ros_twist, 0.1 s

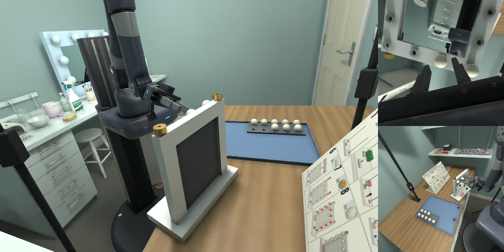R 453 -62 261, 97 -6 -22, -7 85 -52, 44. Base. Camera 843 -413 454, -66 62 -43, 72 68 -12

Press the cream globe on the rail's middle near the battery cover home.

twist: {linear: {x: -0.013, y: 0.002, z: 0.031}, angular: {x: -0.51, y: 0.39, z: 0.06}}
gripper: {position: 0.044}
cmd_vel: {linear: {x: 0.000, y: 0.000}, angular: {z: 0.00}}
